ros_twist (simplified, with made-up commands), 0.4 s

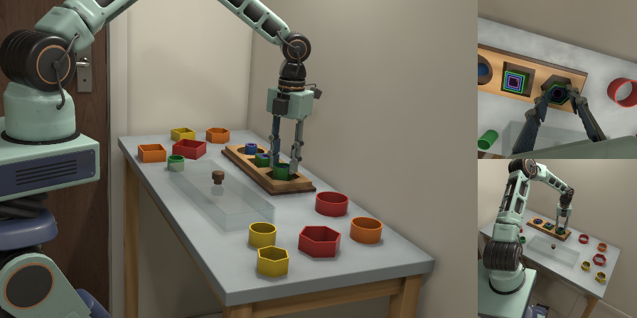R 574 -157 60, 0 1 -100, 17 -98 -1, 43. Base. Camera -462 -1088 522, 65 69 -31, 74 -67 6

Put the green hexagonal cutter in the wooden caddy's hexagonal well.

twist: {linear: {x: 0.000, y: -0.001, z: -0.013}, angular: {x: 0.00, y: 0.01, z: 0.00}}
gripper: {position: 0.054}
cmd_vel: {linear: {x: 0.000, y: 0.000}, angular: {z: 0.000}}
